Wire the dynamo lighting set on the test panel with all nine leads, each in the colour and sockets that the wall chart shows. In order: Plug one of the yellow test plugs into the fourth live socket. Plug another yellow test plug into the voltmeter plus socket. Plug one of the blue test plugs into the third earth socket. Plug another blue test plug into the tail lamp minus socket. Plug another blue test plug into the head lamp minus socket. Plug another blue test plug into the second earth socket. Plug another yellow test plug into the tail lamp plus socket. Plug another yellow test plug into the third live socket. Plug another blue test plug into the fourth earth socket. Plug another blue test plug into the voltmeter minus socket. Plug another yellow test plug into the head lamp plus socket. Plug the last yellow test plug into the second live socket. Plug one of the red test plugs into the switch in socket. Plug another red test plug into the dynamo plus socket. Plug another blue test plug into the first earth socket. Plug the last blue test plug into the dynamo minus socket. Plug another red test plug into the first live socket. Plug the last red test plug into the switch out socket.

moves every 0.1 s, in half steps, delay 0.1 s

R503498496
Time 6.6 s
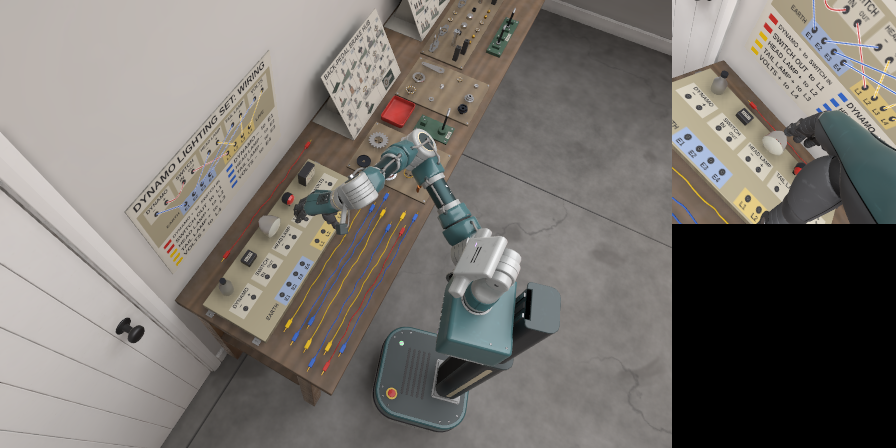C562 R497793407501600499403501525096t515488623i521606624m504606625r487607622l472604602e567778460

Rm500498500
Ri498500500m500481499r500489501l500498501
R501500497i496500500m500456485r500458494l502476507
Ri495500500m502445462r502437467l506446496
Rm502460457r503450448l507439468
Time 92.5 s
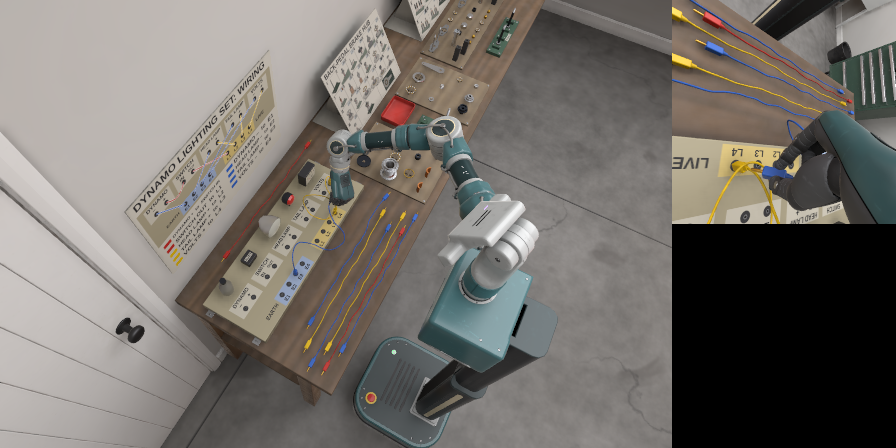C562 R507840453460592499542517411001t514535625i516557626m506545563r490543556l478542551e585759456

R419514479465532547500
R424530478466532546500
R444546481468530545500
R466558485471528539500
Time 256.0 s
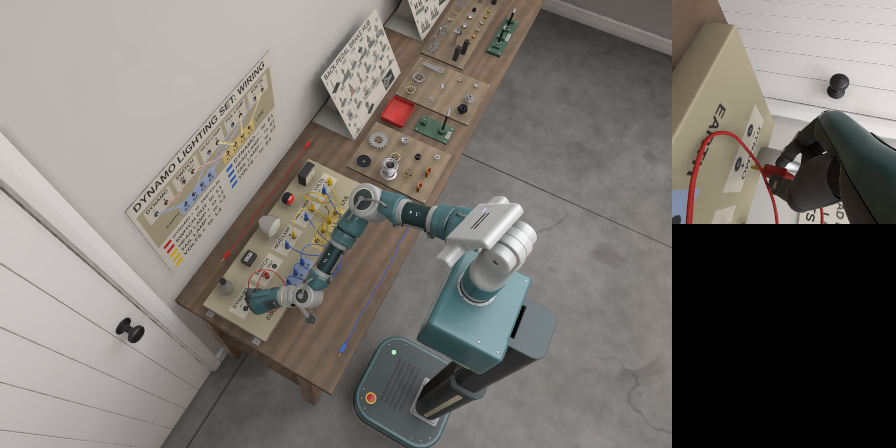C562 R445852375447559561422496437000t515536624i516559626m506544565r490542557l478541552e534779415

R503508498501500502500
R504510500500500504500
R503510498
R503512498
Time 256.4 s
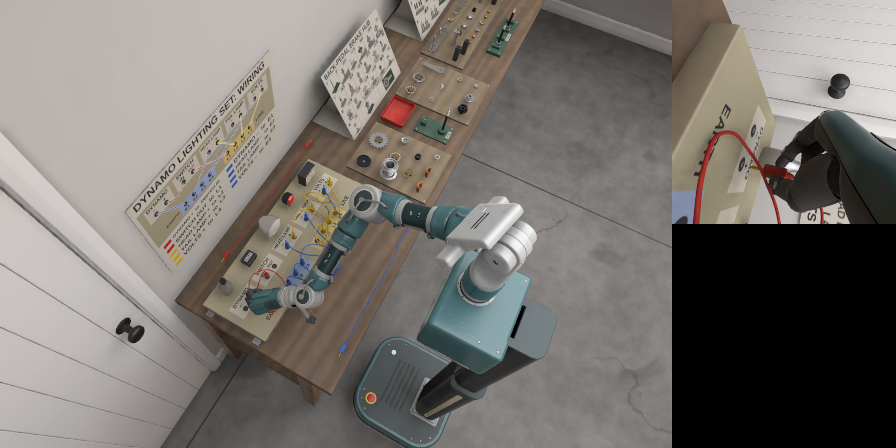C562 R446854375446558561423495437000t515536624i516559626m506544565r490542557l478541552e534780415

R503510496
R501510497
R501508497
R501508497
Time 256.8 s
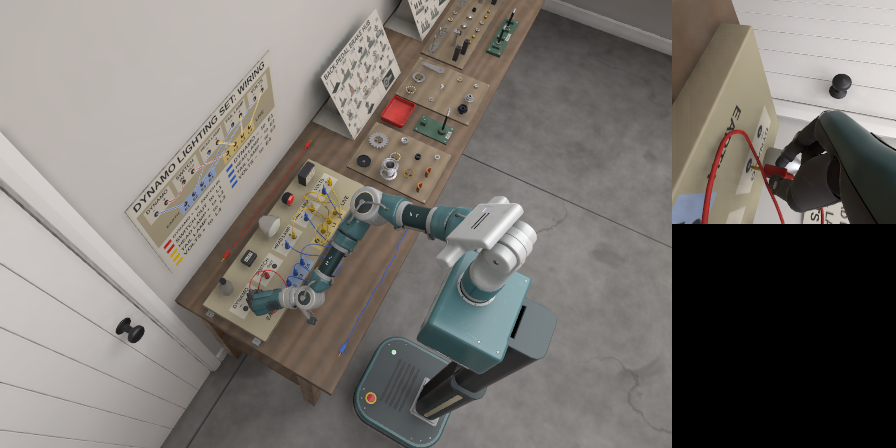C562 R446856375446558561423494437000t515536624i516559626m506544565r490542557l478541552e535782414

R501506497
hold
hold
hold
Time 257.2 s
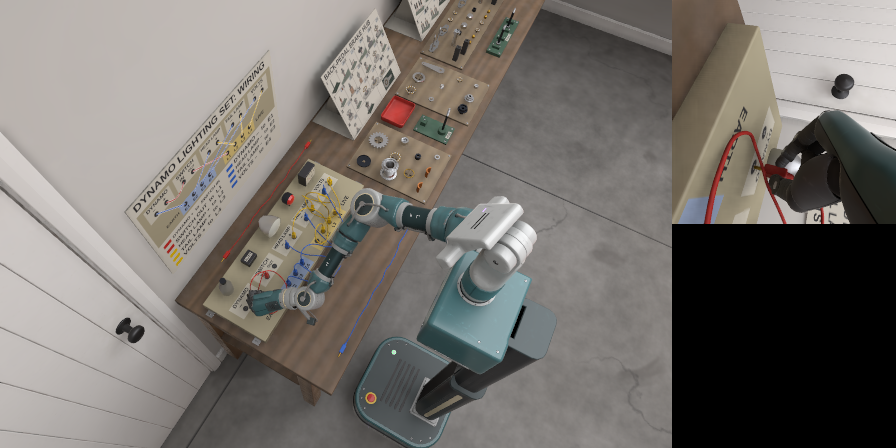C562 R446857375446558561422494437000t515536624i516559626m506544565r490542557l478541552e535783414

hold
hold
R503500498t500510497i501489496r500500501l500500501
R504504500t501515495i502484494m500501500r500501500
R505508502m500501499r500501499l500500499
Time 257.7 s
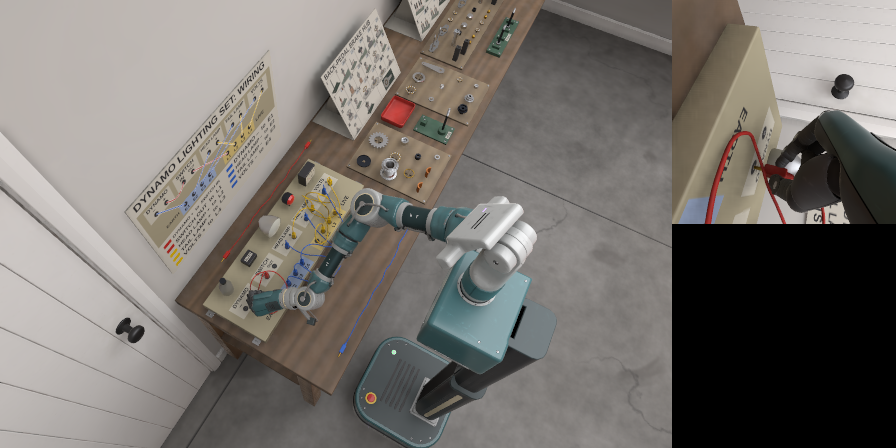C562 R446857375446558561423494437000t515536624i516559626m506544565r490542558l478541552e535783414

R505512502m500501498
R504516503t502518493i503481492l500501499
R504520503t503521491i504478490r500500499
R505522504t503524489i505475488
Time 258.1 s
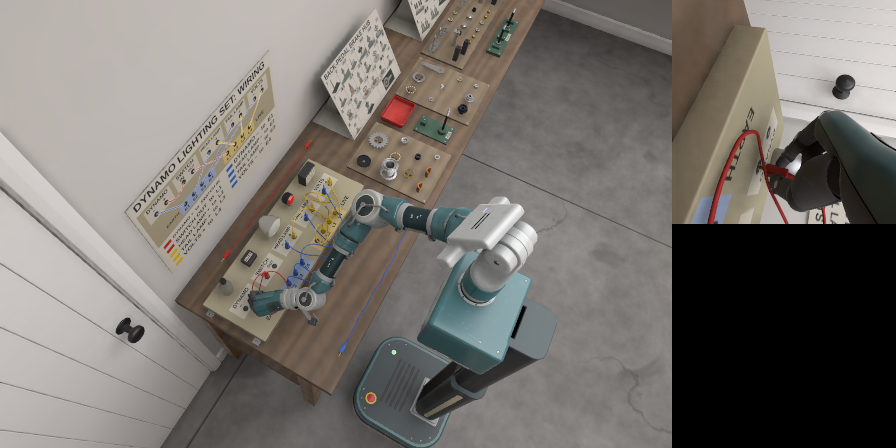C562 R446859376446558561423494437000t515537624i516559625m506545563r490543557l478541551e536784413

R507524505t504527488i505471486
R507522508t506529486i504468483
R505518509t507530485i506466482
R508516507e512516500
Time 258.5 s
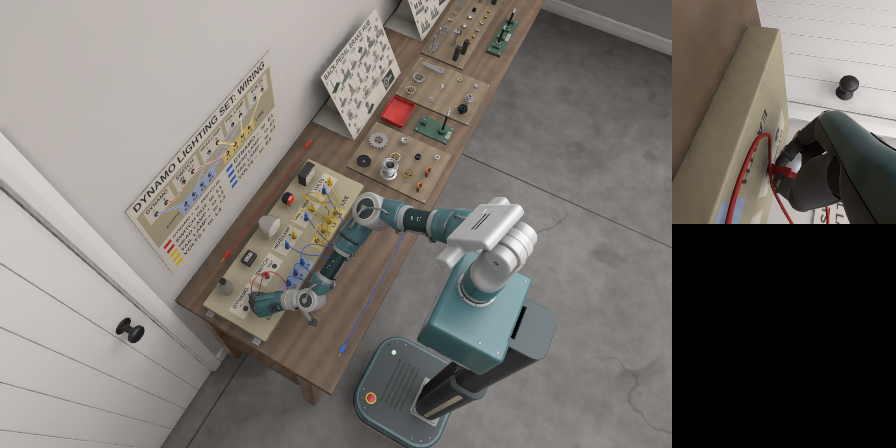C562 R446862376445557561423493437000t512540623i517560625m506545563r490543556l478542551e536786413

R511514503e514520501
R511514503
hold
hold
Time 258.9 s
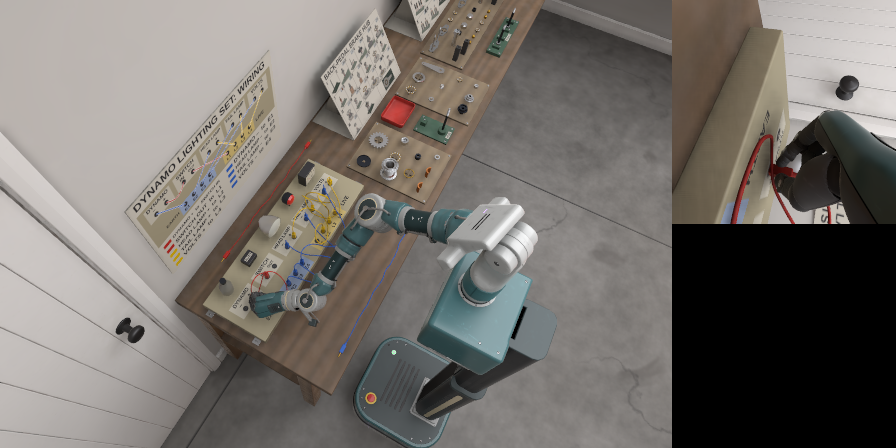C562 R447862376445557561423493437000t510540622i516560626m506545563r490543556l478542551e538788413

R505506502t508526488i506468485
R502500499t506511496i503482493m500501503r500499504l500499501
R502500499t505494501i500500499m500497507r500496506l501498504
R503500498t504488502i499506500m500499506r500498505l501498505
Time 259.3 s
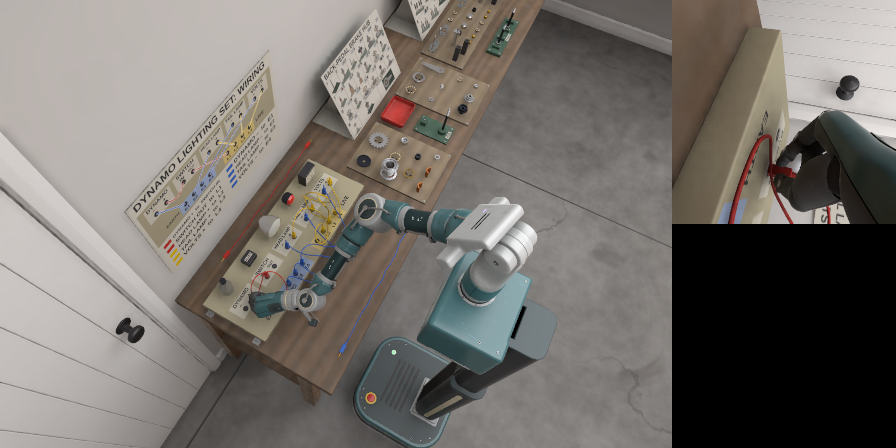C562 R447862376445558561423494437000t511539623i515560626m506545565r490542558l478541552e538788413

R509488495t504487502i499507500m500499507
R516468491499498498500i500506500m500500505r500500502
R531440499489492497500t500497500i500502500r500500502l500500502
R551422508480482493500m500500502r500500502e533438592
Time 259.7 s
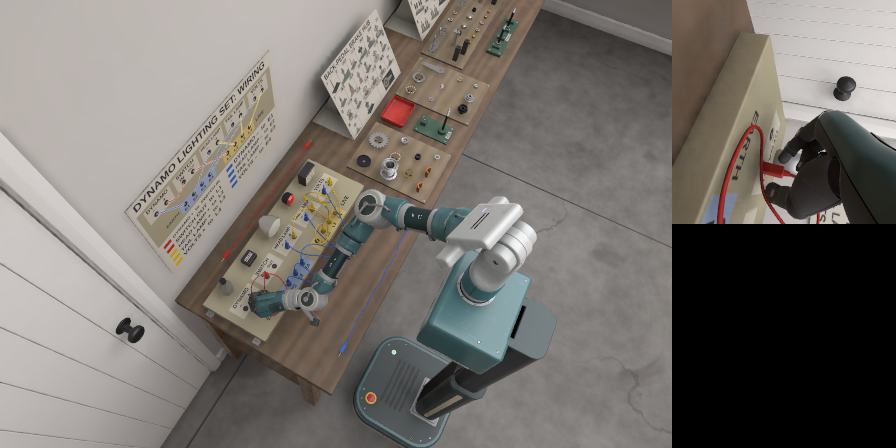C562 R449858375446559560423494436014t515526625i515567625m506543573r490540563l478540556e538787415

R576416533472468491500i500499500r500500502l500500502e565418624
R595420550466456489500i500499500r500500502
R610432567465448487500
R615444571469444490500l501500501
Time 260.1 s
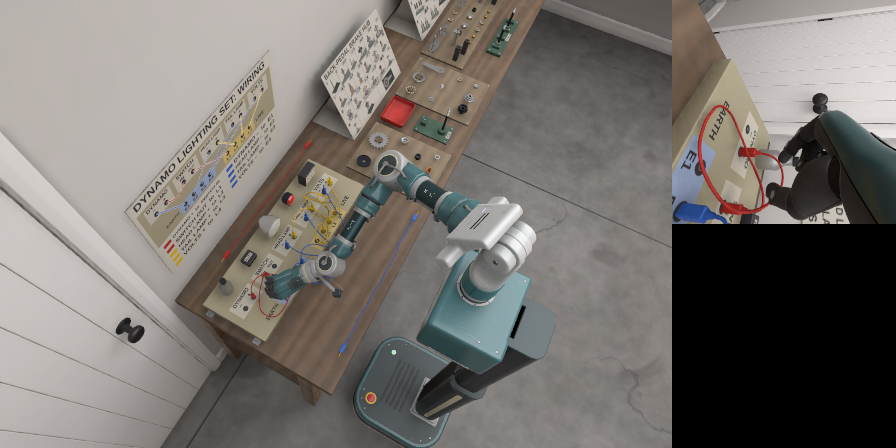C562 R465842381439572532440484422013t515527624i515567626m506543574r490540565l478540559e551772437

R620458575476438490500
R620468575485436490500
R619476578498434488500l500499500
R616482577507436484500
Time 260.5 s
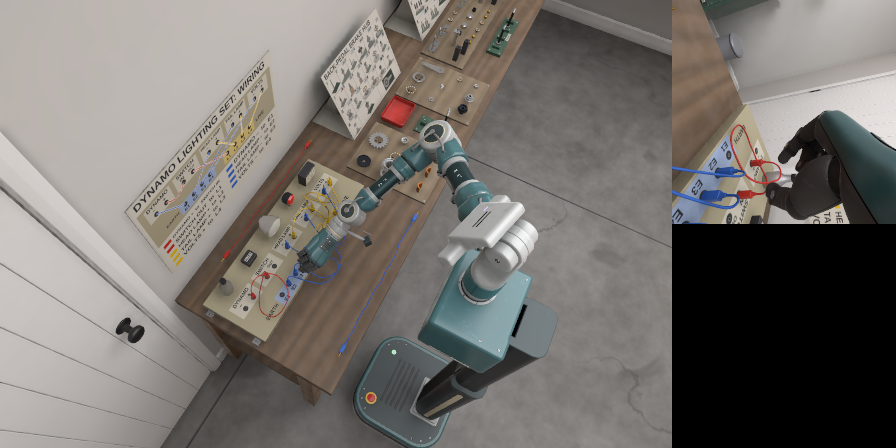C562 R489833395438578494476474407013t515527624i515567626m506543574r490540566l479540559e581762455

R616488577517438481500e558448513
R618492576525440479500e546450509
R619500578530444476500
R616502577535448472500
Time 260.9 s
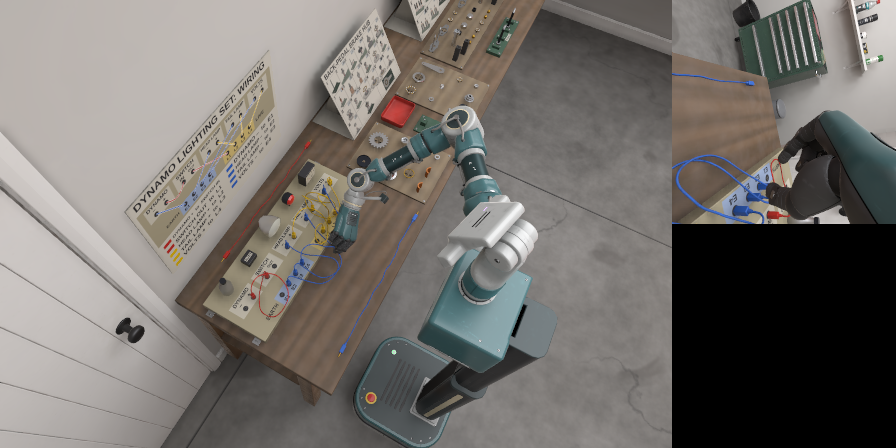C562 R513831410453586481516487402013t515527624i515567626m506543574r490540566l479539559e595751458

R616508573537452468500e528470501
R613512572541456466500e526484501
R613520572542458465500e528498501
R612524570543460462500e521504500
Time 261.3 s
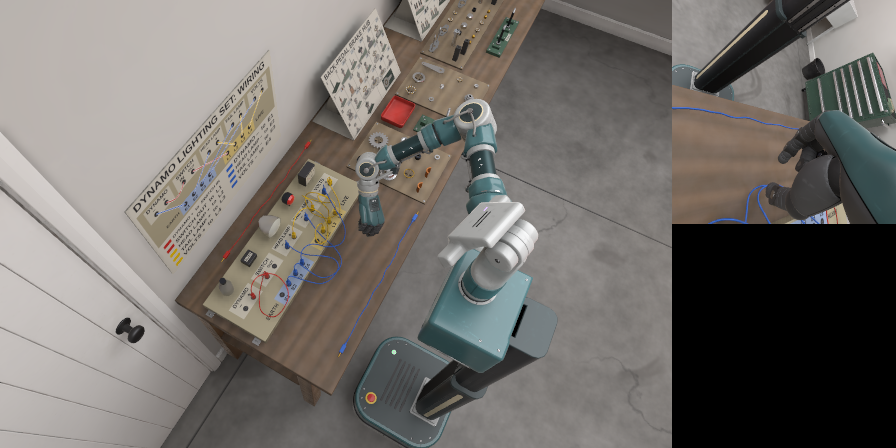C562 R537833426476597492546505412013t515527624i515567626m506543574r490540566l479539559e602744458

R611532568544462460500
R609540568544464460500
R601550563543466458500
R596560557542468456500e485552497
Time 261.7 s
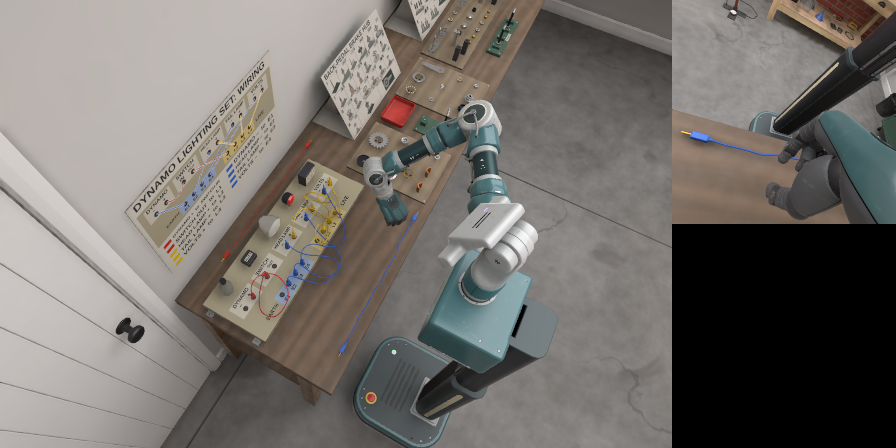C562 R560841441500598518570512430013t515527624i515567626m506543574r490540566l479539559e605745458

R581568546541470454500e470570496
R569574537537474456500e455570493
R546572525532478466500e446568489
R530566513523484476500e451560486
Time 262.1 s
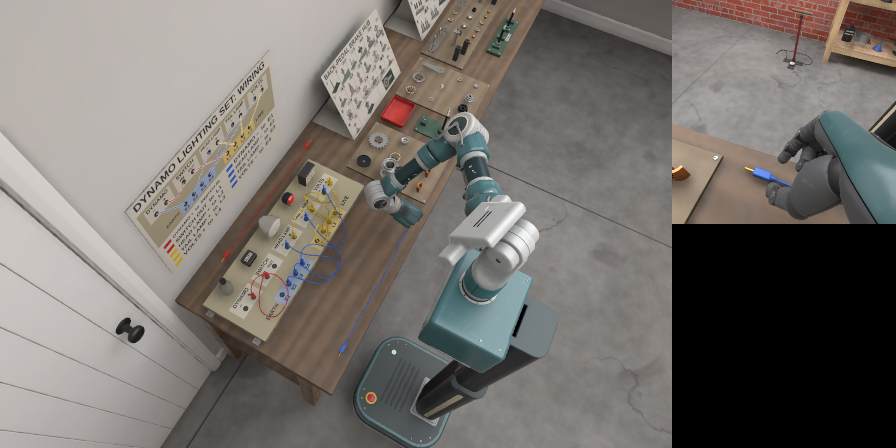C562 R577855451522587545585505448013t515527624i515567626m506543574r490540566l479539559e598756457

R518550504513492486500e464542488
R509532500e477524492
hold
R501504497500500500500
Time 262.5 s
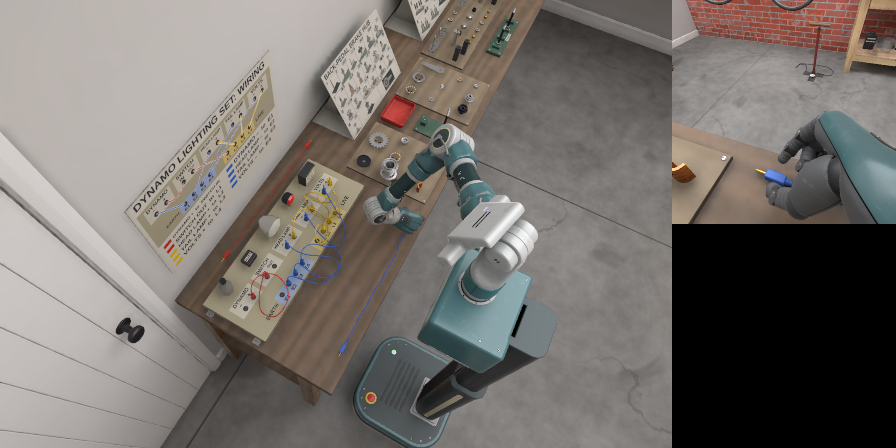C562 R580864453527581553588501453013t515527624i515567626m506543574r490540566l479539559e590765455

hold
hold
hold
R503502498500502500500
R505506497500506500500
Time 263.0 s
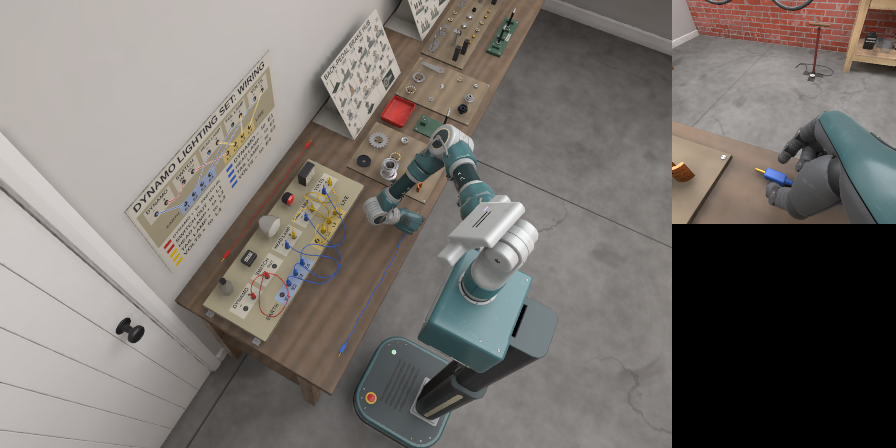C562 R580864453528581552588501453013t515527624i515567626m506543574r490540566l479539559e590766455

R505508497500508500500
R505510497500508500500
R505510497500506500500
R503510496
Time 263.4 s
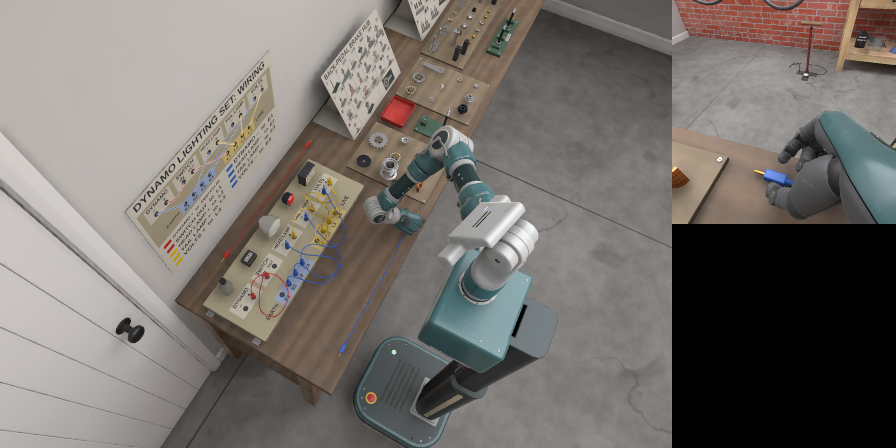C562 R581867452530581551586500448013t515527624i515567626m506543574r490540566l479539559e590767455

R501510497
R501510497
R501510497
R501510497
